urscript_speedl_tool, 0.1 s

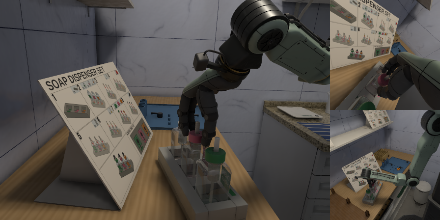R 82 201 501, 1 100 0, -41 0 91, 47, tips 19 23 148, 31 89 150, 8 89 150, -14 50 73. Base. Camera 341, 1 28 96, 100 -4 0

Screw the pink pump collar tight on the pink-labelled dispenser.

speedl(in_tool([0.000, 0.002, -0.003, 0.00, -0.01, -1.29]), a=5)
rq_move(149)
set_thumb([0.000, 0.000, 0.000])
set_index([0.000, 0.000, 0.000])
set_middle([0.000, 0.000, 0.000])
set_ring([0.000, 0.000, 0.000])
set_base([0.000, 0.000, 0.00])
